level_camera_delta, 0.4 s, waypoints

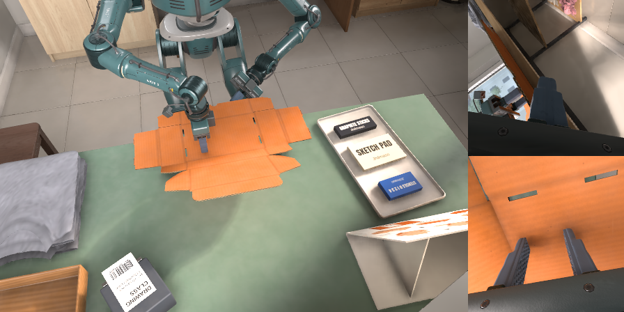R -136 856 737, 1 100 -1, -18 1 98, 44. L -57 903 939, -62 29 -73, 68 66 -32, 0. Base. Camera 1617, -4 78 62, 100 5 0

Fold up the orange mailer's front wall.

R500516500500500500500 L495496486500488498501 B500500500
